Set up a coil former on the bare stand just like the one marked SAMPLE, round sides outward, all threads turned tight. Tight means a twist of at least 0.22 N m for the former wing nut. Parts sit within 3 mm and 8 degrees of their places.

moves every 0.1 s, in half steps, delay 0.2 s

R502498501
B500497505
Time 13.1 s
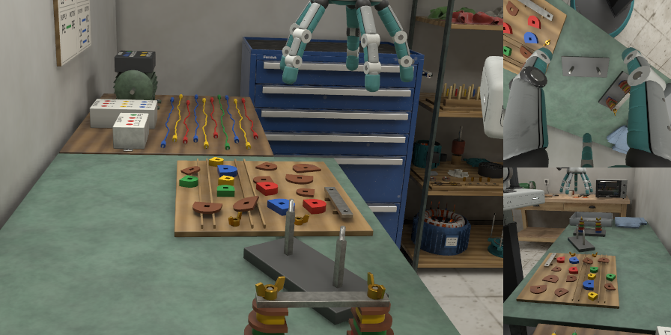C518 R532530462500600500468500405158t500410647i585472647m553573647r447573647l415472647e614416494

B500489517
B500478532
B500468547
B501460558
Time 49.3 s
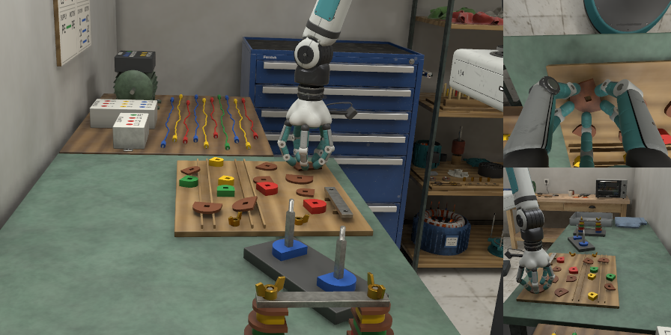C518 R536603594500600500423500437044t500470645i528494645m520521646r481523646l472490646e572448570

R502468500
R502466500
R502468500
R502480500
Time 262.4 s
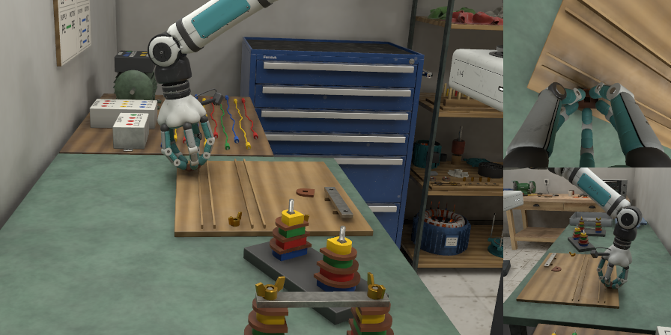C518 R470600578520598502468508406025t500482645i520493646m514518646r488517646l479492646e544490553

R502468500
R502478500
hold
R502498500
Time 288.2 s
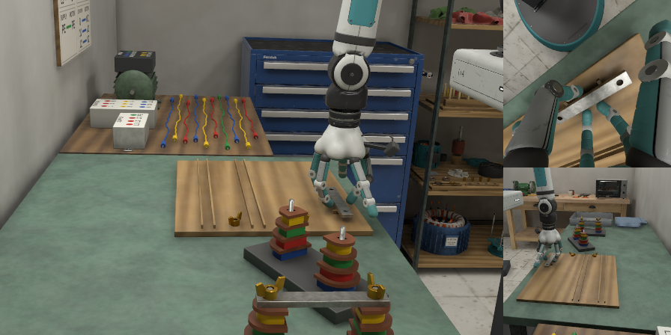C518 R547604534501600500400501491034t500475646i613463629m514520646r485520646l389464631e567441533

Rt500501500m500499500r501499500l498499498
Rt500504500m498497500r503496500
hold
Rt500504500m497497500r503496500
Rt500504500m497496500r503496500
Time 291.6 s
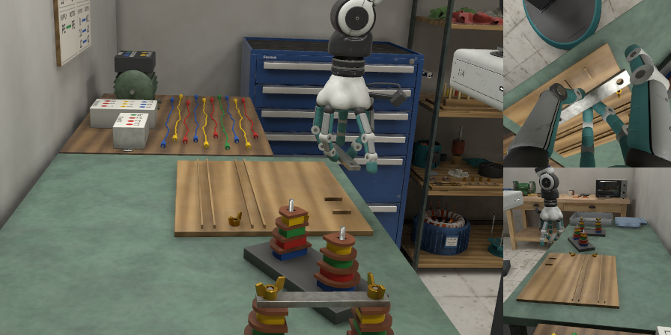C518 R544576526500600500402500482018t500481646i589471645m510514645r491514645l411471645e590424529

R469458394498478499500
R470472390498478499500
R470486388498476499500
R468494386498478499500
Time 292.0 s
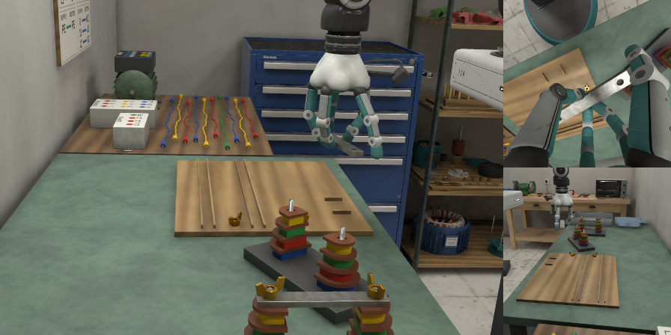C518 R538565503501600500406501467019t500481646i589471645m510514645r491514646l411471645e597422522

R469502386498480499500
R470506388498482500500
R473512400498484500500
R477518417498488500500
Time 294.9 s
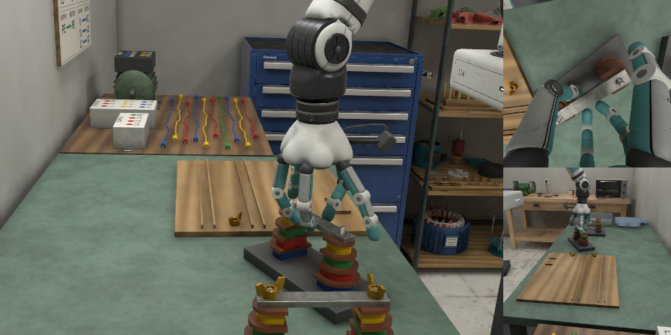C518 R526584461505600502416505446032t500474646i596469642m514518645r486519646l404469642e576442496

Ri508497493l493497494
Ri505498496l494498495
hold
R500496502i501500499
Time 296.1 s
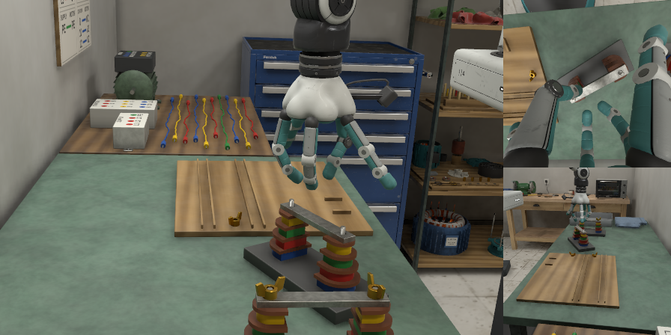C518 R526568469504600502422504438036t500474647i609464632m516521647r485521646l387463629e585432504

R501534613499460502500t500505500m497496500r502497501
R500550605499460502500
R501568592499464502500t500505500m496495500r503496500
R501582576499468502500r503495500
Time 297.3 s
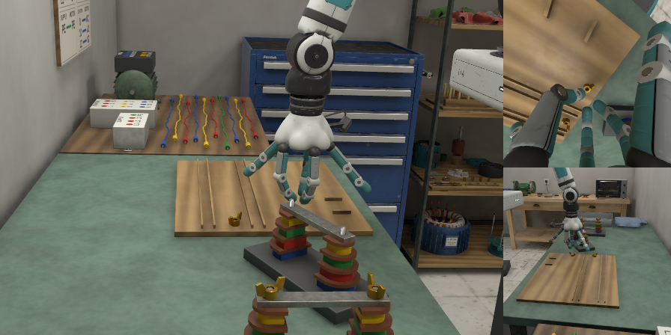C518 R526593511500600500469500405020t500482647i612464630m511515647r489515646l388464630e570439520

R502516501
R502532501
R502536501
R502534501
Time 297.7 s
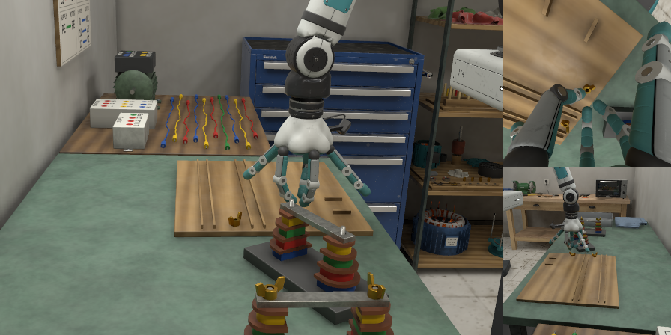C518 R526596511500600500469500405020t500482647i612464630m511515647r489514646l388464630e569440520

R500528502
R503522503
R503514503
R500508502
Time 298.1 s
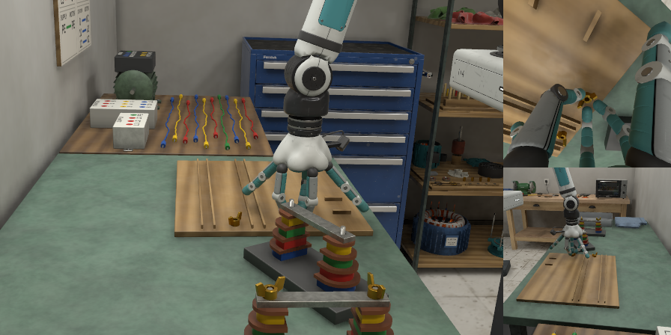C518 R525603511500600500469500405020t500482647i612464630m511515647r489514646l388464630e564445519

R500504502
hold
R502500501
Rt500501500m499499500r501499500
Rt500505500m497496500r503496500
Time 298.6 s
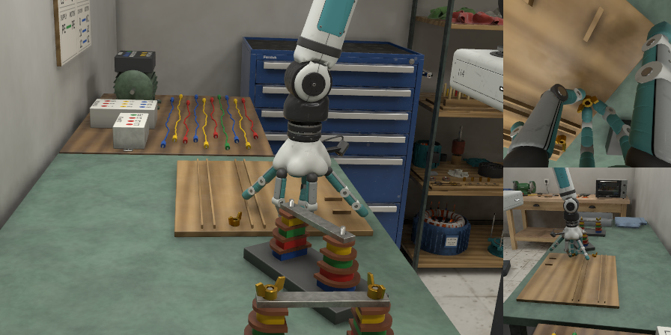C518 R526605511500600500469500405020t500482646i612464630m511515647r489514646l388464630e562447518

hold
Rt500505500m497496500r503496500
Rt500502499i501500499m499499499r501499499
Rt500505497i499500500m497496497r503497497l501500500
Rt500508494i496501503m496494495r504494495l504501503
Rt500509495i494502505m495493496l507502505
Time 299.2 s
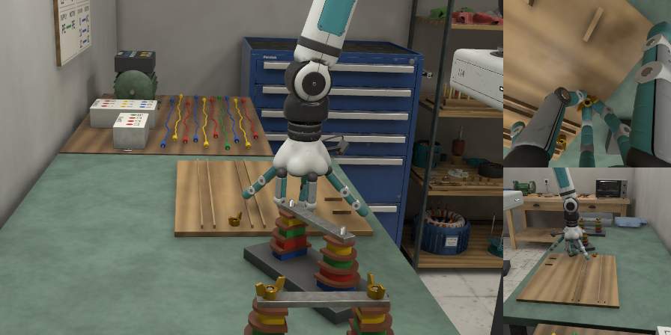C518 R526605511500600500469500405014t500485647i612464630m509512647r491512647l388464630e562447518

Ri495502504m496494496l506502505
Rt500508496i496501503l503501503
R502498501l501500501
R502492501
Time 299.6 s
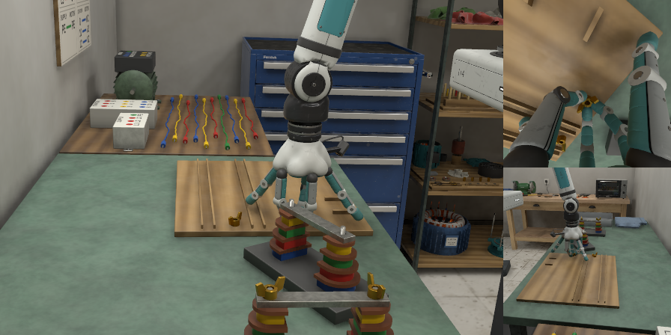C518 R526605511500600500469500405012t500486646i603467638m508512646r492511646l398467638e562447518

R502484501i501500500l502500501
R500478502
R500474502
R502472501i499500501l503501502
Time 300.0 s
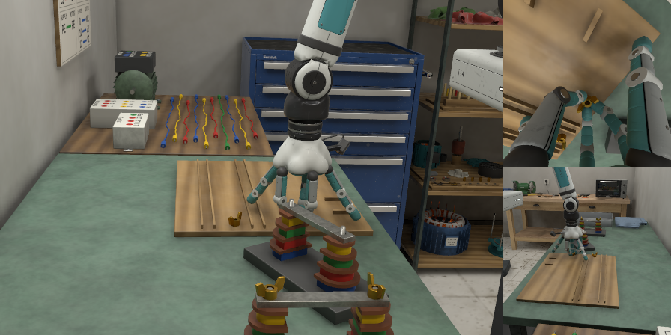C518 R526603511500600500469500405012t500486646i599468640m508512646r492511646l399467639e563446518

R502468501i497501502l503502502
R500468502
R500472502i499500500r503495497l502501501
R503484503
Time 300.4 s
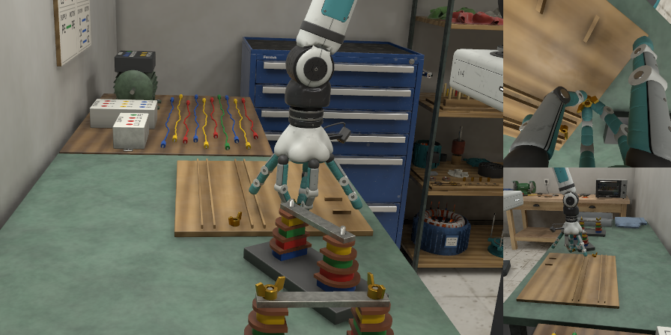C518 R526598511500600500469500405012t500486646i599468641m508512646r492511646l403468641e567442519

Ri499500500l502500501
Ri496501502l503501501
hold
R500496502i495502502l503501501
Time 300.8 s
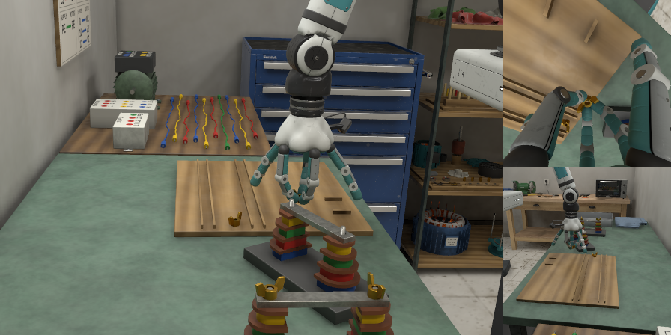C518 R526594511500600500469500405012t500486646i597468641m508512646r492511646l405469643e569439520

R500482500500498500500l504501502
R501466498500494500500i496501502
R500442492500490500500
R498420482500484500500
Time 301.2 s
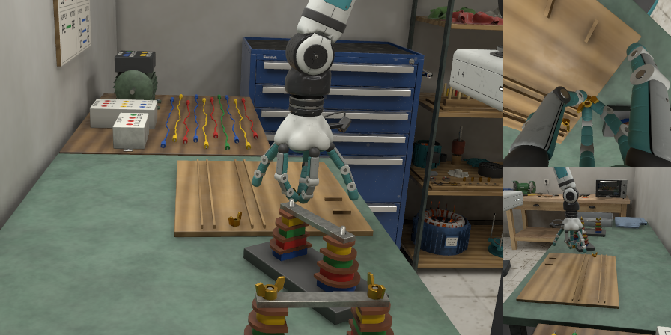C518 R525593511500600500470500405012t500486646i591470644m508512646r492511646l409471644e570439520

R494410464500478500500
R490414447500474500500
R486428429500474500500
R485444417500474500500
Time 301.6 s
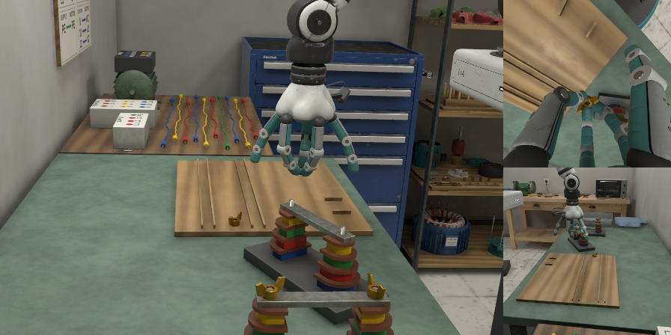C518 R525577506500600500481500402012t500486646i589471645m508512646r492511646l411471646e581430520

R483468409500474500500
R483490408500476498500
R483510418500480498500
R488518437498486500500
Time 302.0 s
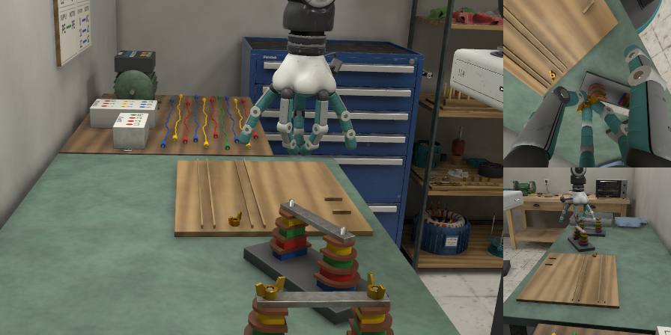C518 R521565488499600501501501400012t500486646i589471645m508512646r492511646l411471646e586428514

R496518464498492500500
R499514486
Rm497493496
R502500501
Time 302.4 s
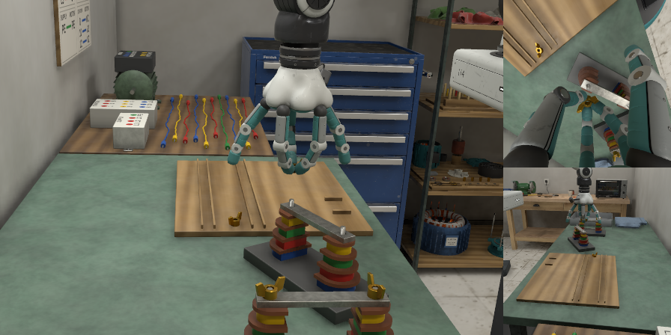C518 R518568474500600501513501401012t500486646i589471645m508512646r492511646l411471646e582433507

hold
hold
R501510504
R501522506501500498500
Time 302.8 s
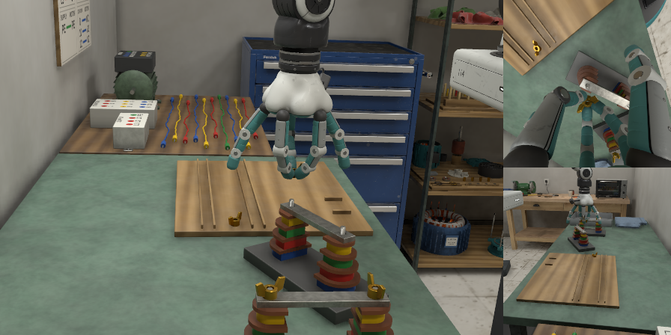C518 R518569473500600501513500401012t500486646i589471645m509511646r492511646l411471646e581433506

R503526505501500496500
R503522503
R503520503500500498500
R503518503
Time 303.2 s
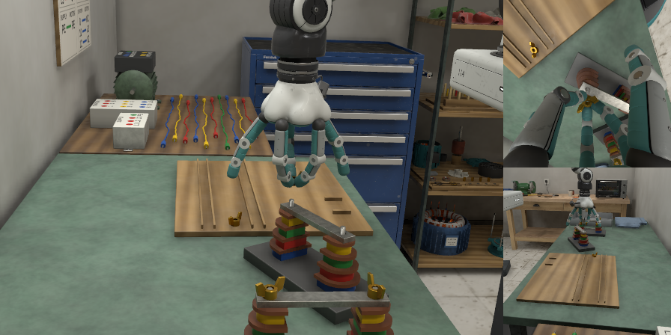C518 R518573474502600501513501401012t500486646i589471645m509511646r492511646l411471646e579436505

R500514502
R500510502
R502506501
R502504501
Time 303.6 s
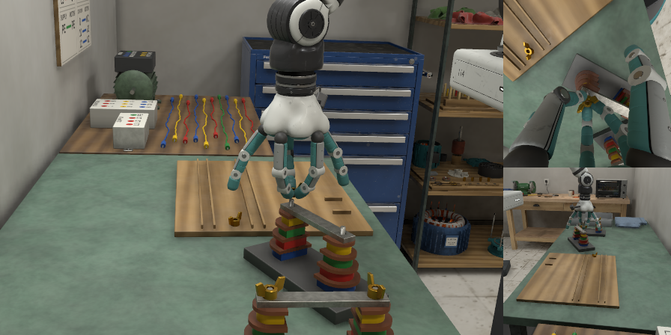C518 R518578474503600501513501401012t500486646i589471645m509511646r492511646l411471646e576438504

R502504501
R500504502
R501504504
R503502503500504500500
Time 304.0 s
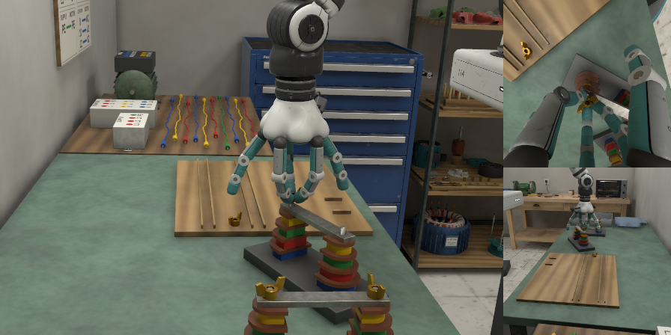C518 R518579474503600501513501401012t500486646i589471645m509511646r492511646l411471646e575439503

R503500503500524502500
R503500503500546502500
R503500503499564502500
R503500503499576502500
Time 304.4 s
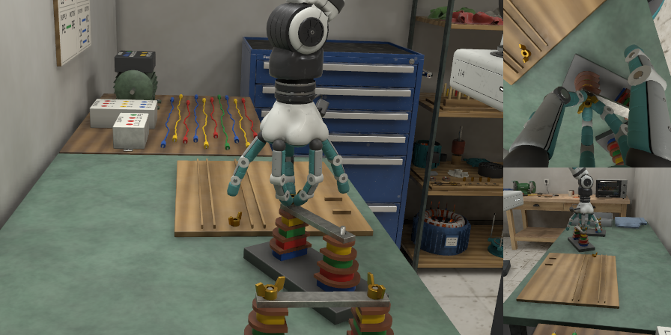C518 R518580474503600501505501400012t500486646i589471645m509511646r492512646l411471646e575439503

R502498501500580502500m494496497r501493498
R502498501500580502500
R502498501500570502500
R502498501500556502500
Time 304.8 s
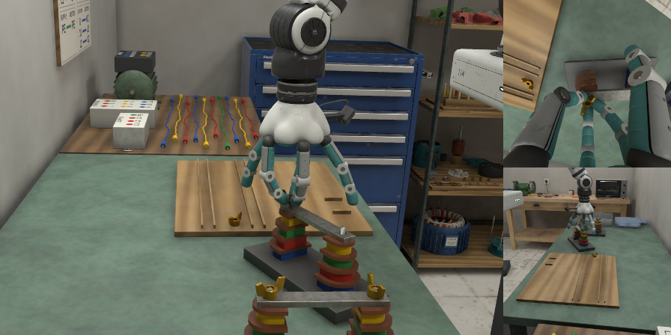C518 R518580474501600500453500412012t500487646i589471645m510510646r493513646l411471646e575439504

R502498501500534502500m493497497r501493497
hold
hold
Rr502493496
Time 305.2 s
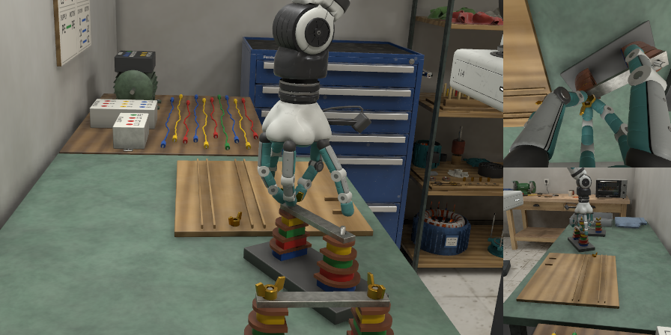C518 R519580474500600500421500439012t500487646i589471645m510511646r492512647l411471646e576438504

Rt500506497m495497498r502495497
Rt500502499m498499499r501498499
R500496500t500499500m501500500r500500501
R502494500m500501500r499500500
R503492497m501501500r499501500
R504492491t500500499
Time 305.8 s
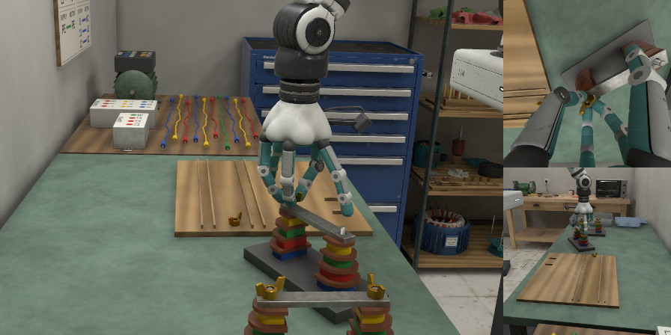C518 R519580474500600500421500439014t500486646i589471645m510511646r491513647l411471646e576438504

R505492485t500497499m502503499r499503499
R501494479t500493499i508498496m504506500r496506499l492497496
R495496477t500488500i513496492m505509501r494508500l487496492
R484498475t500490500i518494488m504507501l482494489
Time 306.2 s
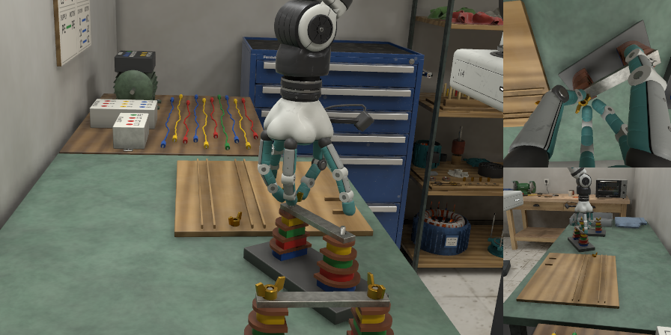C518 R519579472500600500421500439017t500483646i589471645m510512646r490514647l411471646e577438503

R476498475t500493499i513496491l485495490
R470498486500498500500t500498499i510497492m501502500l489497492
R467498497500496500500t500502499i507498495l494498495
R471498515498496500500t500505499
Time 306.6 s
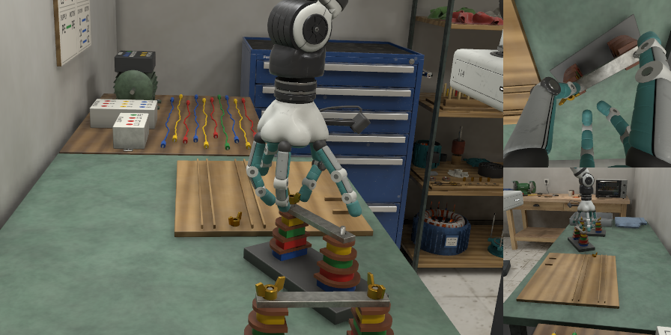C518 R516579466500600500421500439040t500468647i606465635m515520647r485521647l394465635e575440500

R474498531498494500500t500506499
R487498542500492500500t500505500i501500499l498499498
R506500542500492502500t500504500
R524500533500494502500t500501501
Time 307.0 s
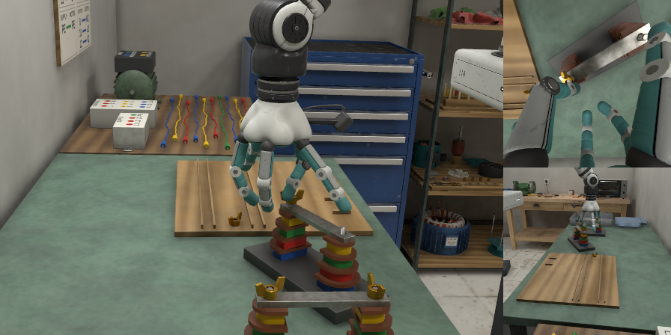C518 R510579467500600500422500437039t500471646i612464630m515521647r484522647l389464631e572443501

R536500522500494500500
R540500505500494500500t500496503
R539500489500494500500t500494503
R529500475500492500500
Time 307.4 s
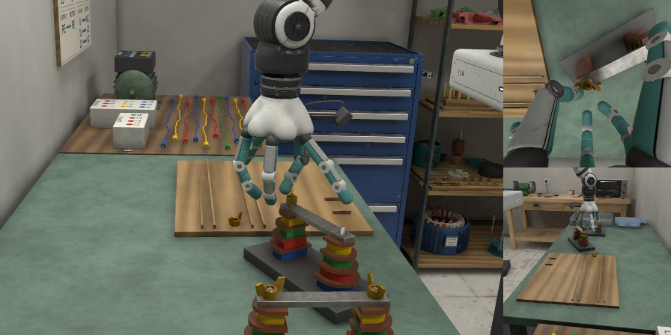C518 R513579474500600500425500434034t500478644i612464629m515521647r484522647l387463629e574440504

R517500465500492500500t500496501
R498498466500494500500
R483498471500494500500
R472498484500494500500t500503499
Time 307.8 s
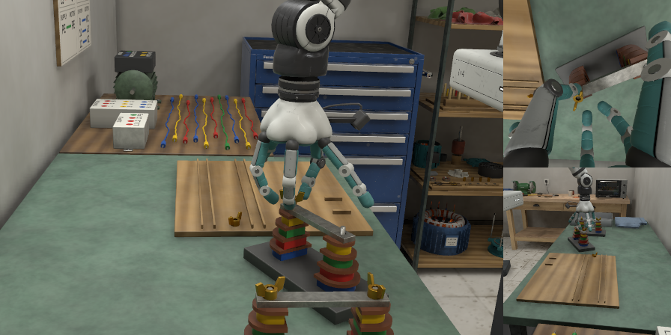C518 R518579469500600500429500429039t500471648i612464629m515521647r484522647l387463629e576439501

R467498497498494500500t500505499
R471498515498494500500t500506498
R474498531500492500500t500506498
R488498538500492500500
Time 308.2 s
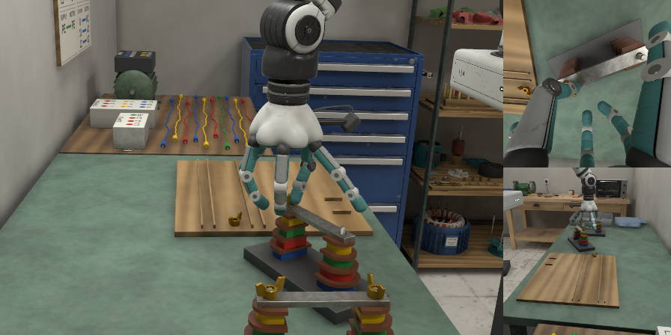C518 R513579464500600500432500427040t500469648i612464629m515521647r484522647l387463629e574442499

R505498538500492502500
R526500533500492502500t500497501
R538500522500492500500
R540500505500492500500t500494502
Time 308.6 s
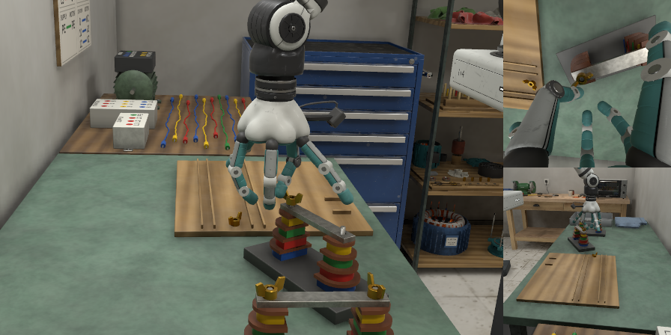C518 R510579470500600500436500423034t500478645i612464629m515521647r484522647l387463629e573442502

R539500489500492500500t500494502
R530500477500492500500t500495502
R517498467500494500500t500497501
R498498466500494500500
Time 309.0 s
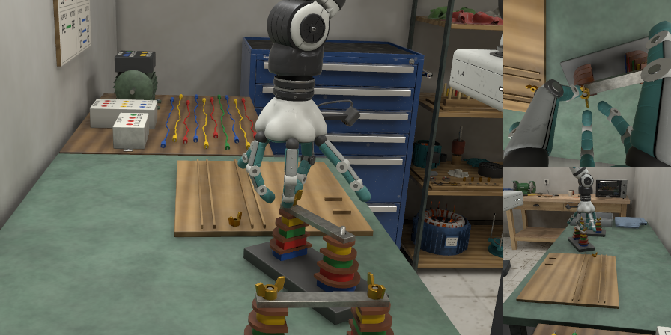C518 R517579472500600500441500419037t500474646i612464629m515521647r484522647l387463629e576439503

R483500469500492498500t500502499
R472500484498492499500t500504499
R467498499498494500500t500505498
R469498515500494502500t500506498
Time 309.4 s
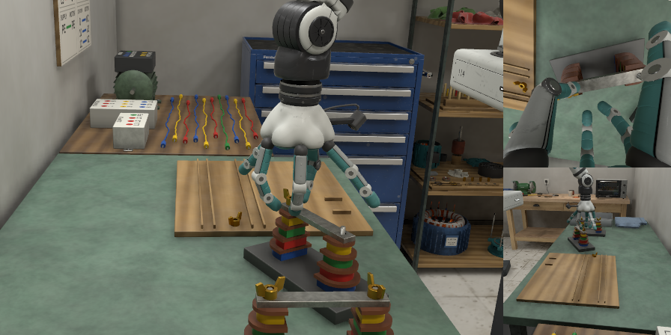C518 R518579464500600501446501416041t500468648i612464629m515521647r484522647l387463629e576441499

R472498531500492502500
R490498537498490500500t500503499
R507498539498490500500
R526498533500492500500t500497502
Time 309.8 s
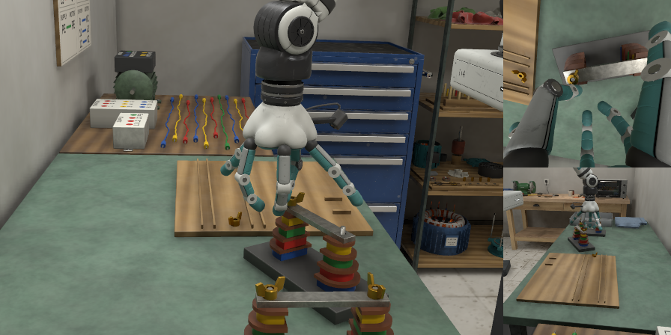C518 R511579466500600501450501413036t500475646i612464629m515521647r484522647l387463629e573443500

R538500522500494500500t500495502
R540500505500494500500t500494503
R539500489500492500500t500494502
R529500475500492500500
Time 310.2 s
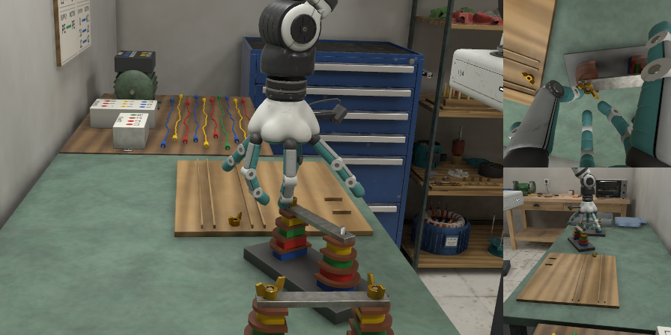C518 R515579472500600500455500411035t500477645i612464629m515521647r484522647l387463629e575440503

R515498466500494500500
R498498466500494500500
R483498471500494500500t500503499
R472498486500494500500t500505499
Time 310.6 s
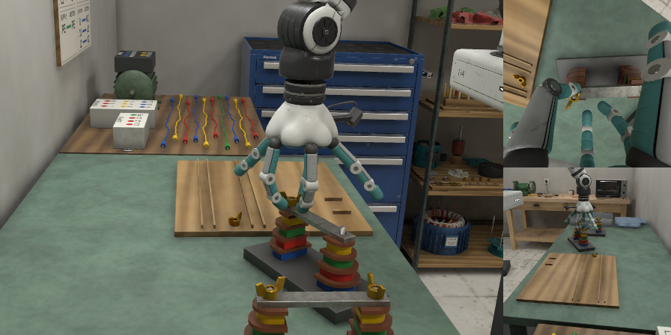C518 R520580467500600500460500408040t500469648i612464629m515521647r484522647l387463629e577439501

R467498497498494500500t500506498
R464498514499492502500t500506498
R474500531500492500500t500503499
R491498539500492500500
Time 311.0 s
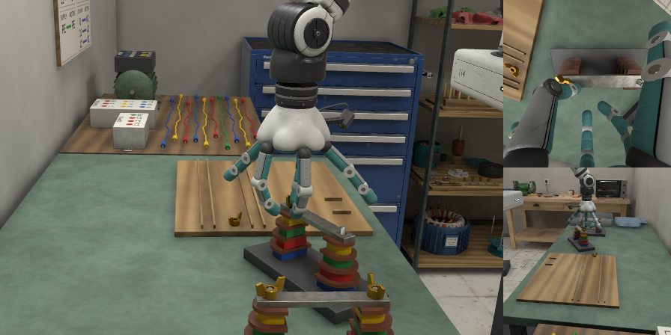C518 R516579463500600500465500406038t500472647i612464629m515521647r484522647l387463629e575442498

R509498541498494500500
R526498533498494500500t500496501
R536500521500494500500t500495502
R539500507502494500500t500494502
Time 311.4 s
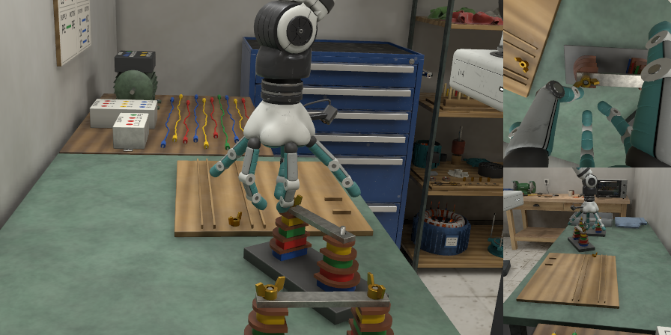C518 R512580469500600500469500405034t500478645i612464629m515521647r484522647l387463629e573441502

R534500496500494500500t500495502
R528500487500494500500t500496501
R519498485500496500500
R511498487500496500500t500501500
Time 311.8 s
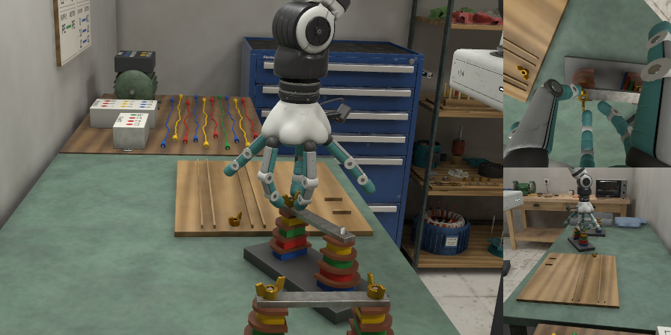C518 R519580471500600500474500403038t500472647i612464629m515521647r484522647l387463629e576438502

R506496490500496500500t500503499
R501488498t500506498
R499478504t500507498
R497470505t500508498
